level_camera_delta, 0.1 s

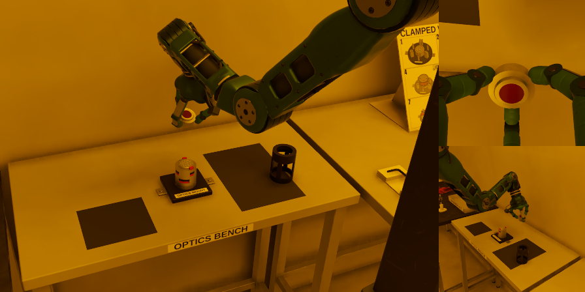R -59 622 1098, -22 93 31, -97 -22 -3, 43, tips 0 -29 153, 25 15 152, -27 16 152. Camera 1601, 2 54 84, 100 -4 0

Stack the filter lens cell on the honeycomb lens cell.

R500500482511536535485t500518493i480488490m521486490
